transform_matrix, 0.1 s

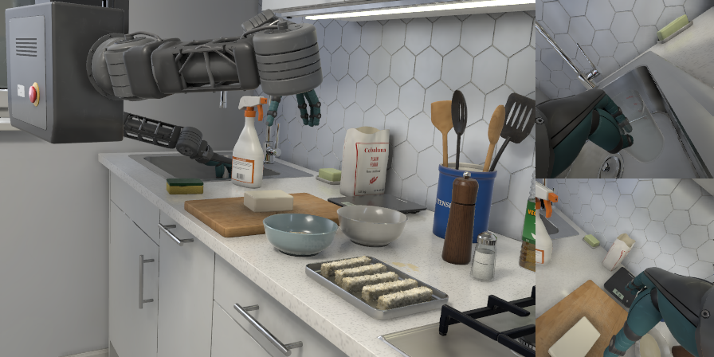R 430 -239 1145, 0 0 -100, 100 0 0, 96, tips 15 -12 123, 21 106 124, 4 106 125, -13 107 122. L 632 284 861, 27 0 -96, -96 -7 -27, 5, tips 15 -36 124, 21 -55 126, 4 -57 125, -12 -66 120. Base. Camera -430 -1239 1269, 62 76 -20, 78 -62 6
right matrix: 0.000 1.000 0.000 0.430 1.000 0.000 0.000 -0.239 0.000 0.000 -1.000 1.145; gripper: 0.096; thumb: 0.015 -0.012 0.123; index: 0.021 0.106 0.124; middle: 0.004 0.106 0.125; ring: -0.013 0.107 0.122
left matrix: 0.066 -0.960 0.271 0.632 -0.998 -0.069 0.001 0.284 0.018 -0.270 -0.963 0.861; gripper: 0.005; thumb: 0.015 -0.036 0.124; index: 0.021 -0.055 0.126; middle: 0.004 -0.057 0.125; ring: -0.012 -0.066 0.120
base: 0.000 0.000 0.000

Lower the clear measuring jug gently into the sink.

left matrix: 0.067 -0.960 0.272 0.632 -0.998 -0.069 0.000 0.284 0.018 -0.271 -0.962 0.862; gripper: 0.035; thumb: 0.015 -0.020 0.124; index: 0.021 -0.073 0.125; middle: 0.004 -0.071 0.126; ring: -0.012 -0.079 0.121
